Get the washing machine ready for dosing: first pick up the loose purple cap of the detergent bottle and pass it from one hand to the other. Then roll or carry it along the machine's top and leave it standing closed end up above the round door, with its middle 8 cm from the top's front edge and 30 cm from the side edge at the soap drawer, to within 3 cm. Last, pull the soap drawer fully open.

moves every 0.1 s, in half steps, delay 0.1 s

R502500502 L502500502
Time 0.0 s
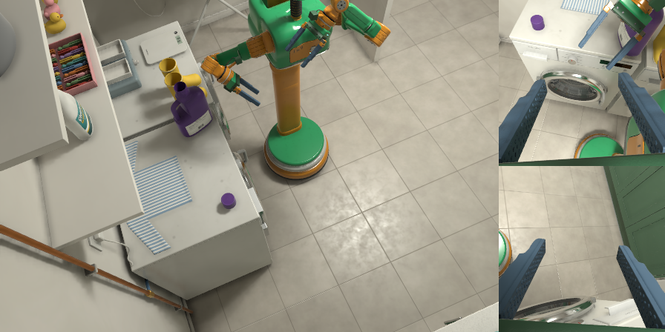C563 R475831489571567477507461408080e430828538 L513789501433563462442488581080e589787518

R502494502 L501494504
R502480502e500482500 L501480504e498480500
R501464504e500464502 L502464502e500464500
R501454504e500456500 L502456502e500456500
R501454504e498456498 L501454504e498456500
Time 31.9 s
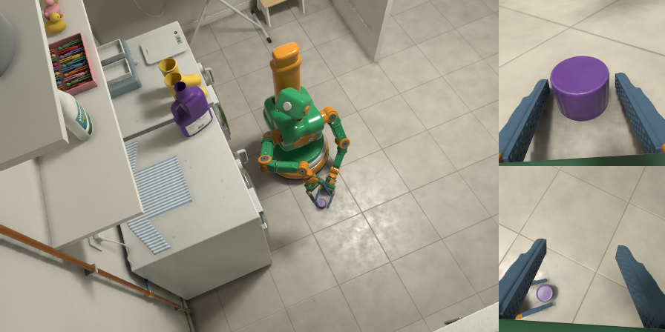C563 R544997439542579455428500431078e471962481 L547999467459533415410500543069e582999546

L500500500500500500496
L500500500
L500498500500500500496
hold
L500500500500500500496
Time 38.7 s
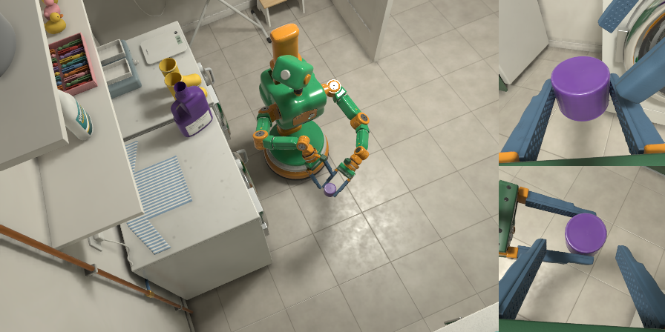C563 R544933439542579455428500431078e472900481 L546945431431532435431500572056e592937520

R500454502e502456500 L499454504e498454498
R500456502e502458500 L500456502e498456498
R500460500e502462498 L500460502e496460497
R500458500e502460498 L500458502e496458497
R500456502e502456500 L500454502e498454498
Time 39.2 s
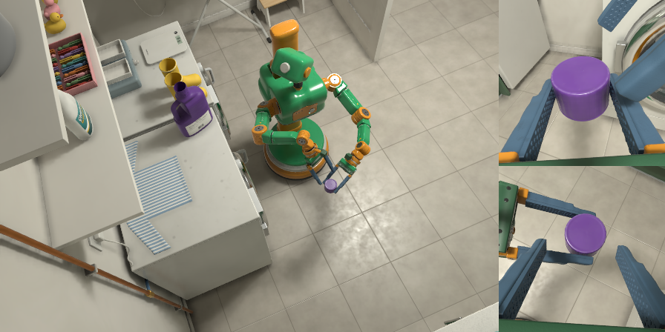C563 R544921439542579455428500431078e472888481 L546934431431532435431500572056e592925520

R499458504e502458500 L499456504e498458498
R500458502e502462498 L499458504e496460497
R500456502e502458498 L500456502e496456497
R500454502e502456500 L500456502e496454497
R500454502e502456500 L500454502e498454498
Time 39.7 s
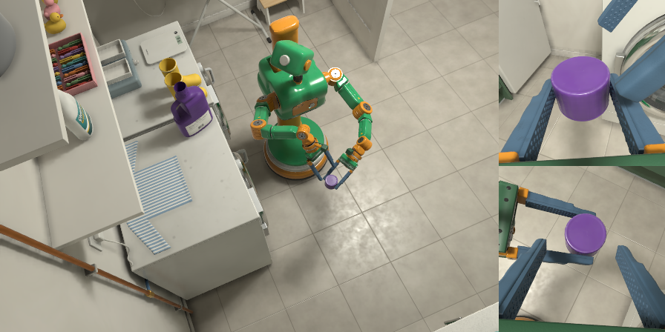C563 R544910439542579455428500431078e471876481 L546922431431532435431500572056e592914520

R500458502e502460498 L499456504e498456498
R500460502e500460498 L499460504e496458497
R500466502e500460498 L500466502e496462499
R498472502e500468498 L500472502e496466497
R498478502e500478498 L500478502e496476497
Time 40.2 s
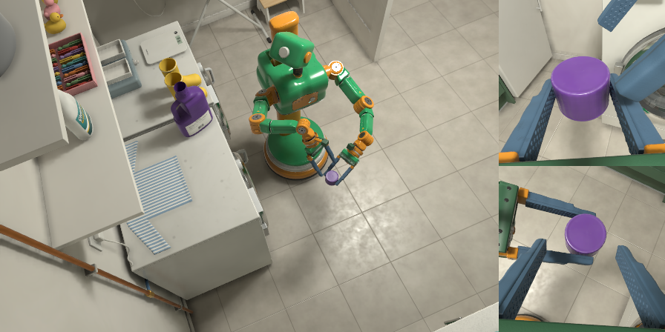C563 R544899439542579455428499431078e471865481 L546912431431532435431500572056e592902520

R500486502e502486498 L500484502e496486497
R502492502
L499496504
hold
hold
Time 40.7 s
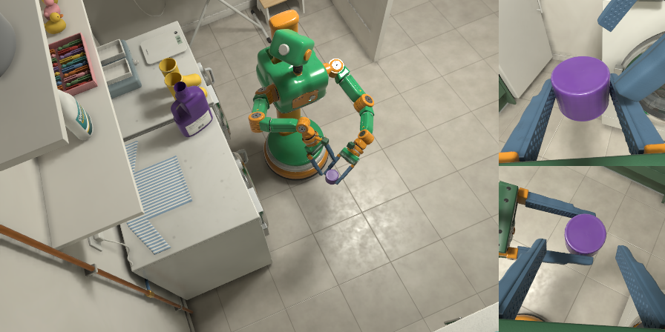C563 R544897439542579455428500431078e471861481 L546909431432532435431500572056e592899520

hold
R500496502 L500496502
R500490502e502492498 L500488502e496488497
R500480502e502482498 L500480502e496478497
R498472502e502472500 L499472504e498470498
R498464502e502466500 L499462504e498464498
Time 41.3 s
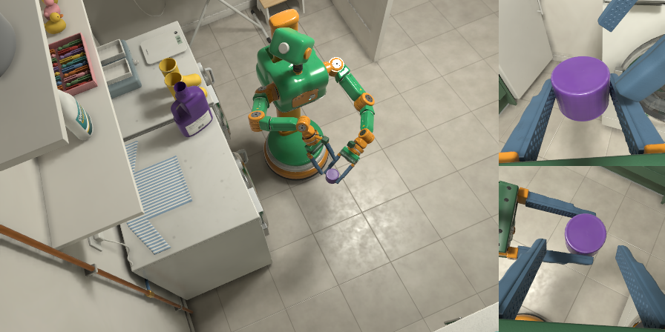C563 R544894439542579455428500431078e471859481 L546906431431532435431500572056e592897520

R500456502e504460501 L499454504e496456497
R500448502e504456501 L497448504e497452495
R500446502e506456501 L499446504e497452495
R500452502e504458501 L500452502e496454497
R500458502e502460498 L500458502e496456497
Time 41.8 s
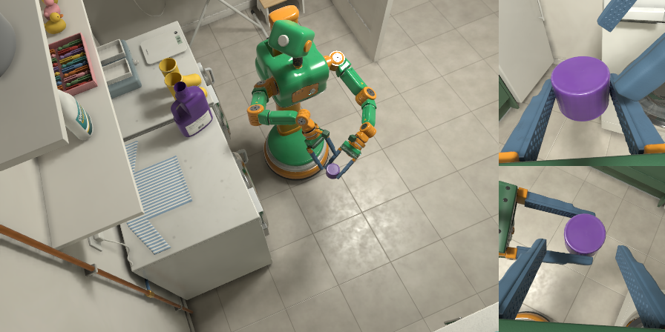C563 R544882439542579455428500431078e471848481 L546895431431532435431500572056e592885520

R500456502e502458498 L499456504e496456497
R499454504e502456500 L499454504e496454497
R499454504e502456500 L499454504e496454497
R500454502e502456500 L500454502e496454497
R500456502e504458501 L500454502e496456497
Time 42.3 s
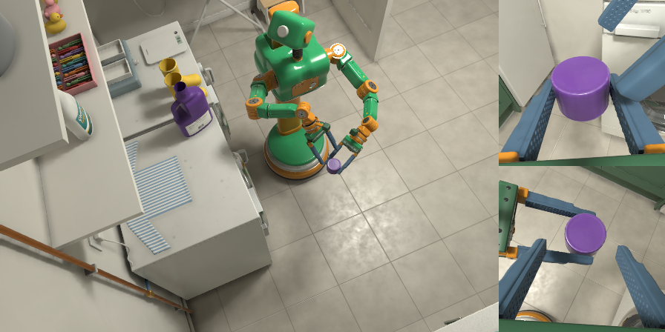C563 R544869439542579455428500431078e471836481 L546881431431532435431500572056e592873520

R500458502e504460499 L499458504e496458497
R500456502e502460498 L499456504e496456497
R500456502e502458498 L499456504e496454497
R500456502e502456500 L499454504e496454497
R499456504e502456500 L499454504e496456497
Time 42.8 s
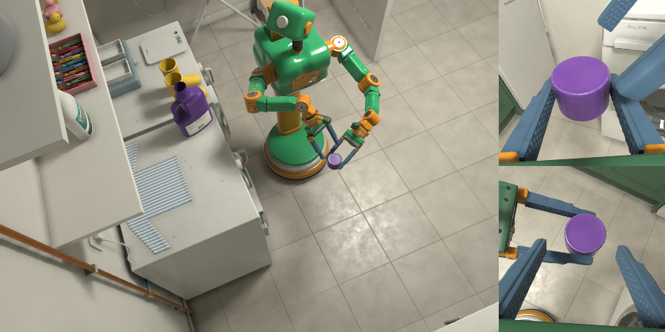C563 R544858439542579455428500431078e471824481 L546871431431532435431500572056e592861520

R499456504e502458498 L499456504e496456497
R500454502e504458499 L499456504e496454497
R500454502e504456499 L500454502e496454497
R500456502e502458500 L500454502e496454497
R500458502e502460500 L499458504e496456497
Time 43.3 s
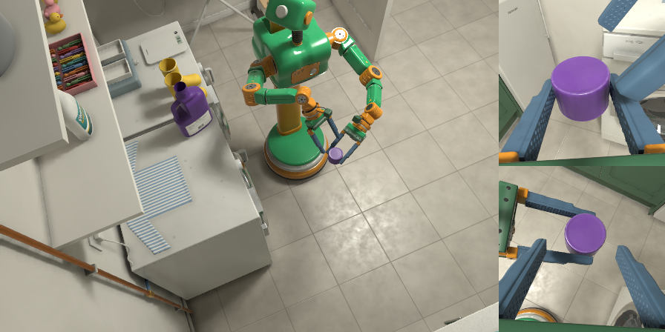C563 R544845439542579455428500431078e471812481 L546857431431532435431500572056e592849520

R500458502e502460498 L499458504e496458497
R499456504e502458498 L499456504e496456497
R499460504e502458498 L499460504e496456497
R499468504e500462498 L499466504e496462497
R500478502e502474498 L499476504e494474497
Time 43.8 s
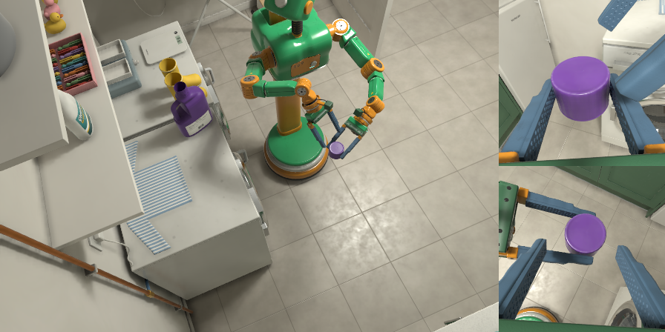C563 R544834439542579455428500431078e471800481 L546847431431532435431500572056e592838520

R500486502e502488498 L497486504e496484497
Le498494498
hold
hold
hold
R505514495
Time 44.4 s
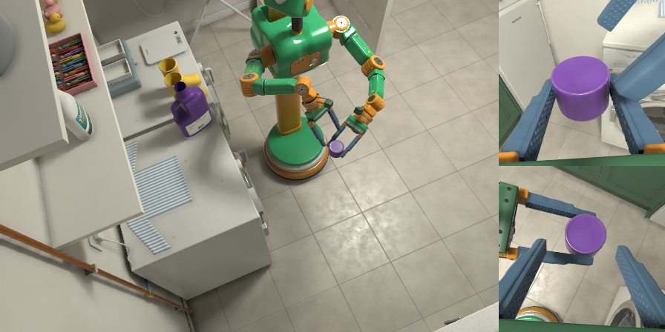C563 R544832439542579455428500431078e471796481 L546844431432532435431500572056e592834520

R510530487
R515538482
R517538480500500498496
R517536482
R516532484500500500495
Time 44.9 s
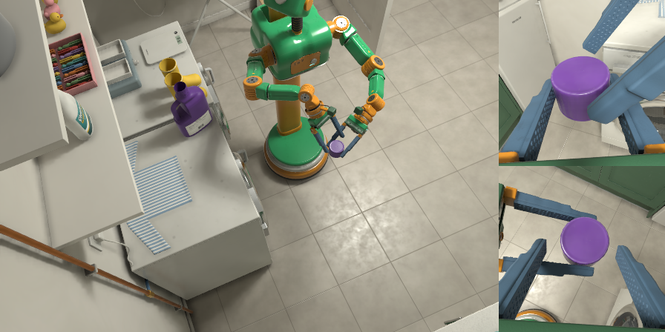C563 R547840434542579456428500431075e474800479 L546844431432532435431500572056e592834520

R514526488
R511522491498500500500 L499496504
R507512497
hold
hold
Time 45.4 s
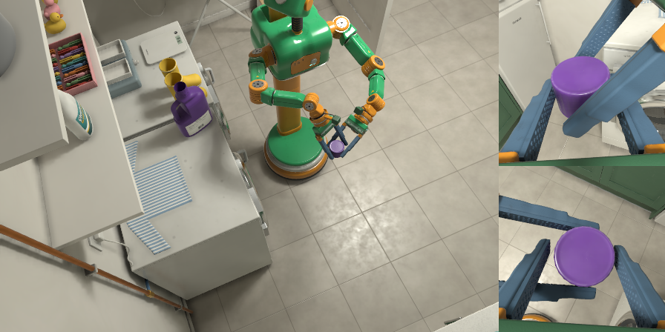C563 R551846431543579456428500431069e478804478 L546844431432532435431500572056e592834521

R498500502498500500496
hold
R500500502500500502496
R499500504500500502496
R499498504498498500496
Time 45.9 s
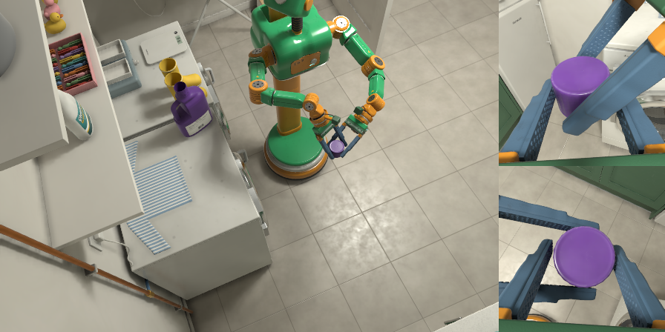C563 R551846431542579456427500431064e478804478 L546844431432532435431500572056e592834520

R499498504498498500496
hold
R499498504500500500496
hold
R499498504500500500496
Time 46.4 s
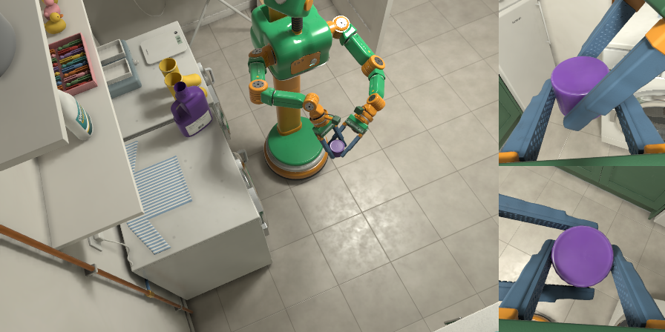C563 R550846431542579456428500431057e478804478 L546844431431532435431500572056e592834520

hold
hold
L497500504500500500520
hold
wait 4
L510494514
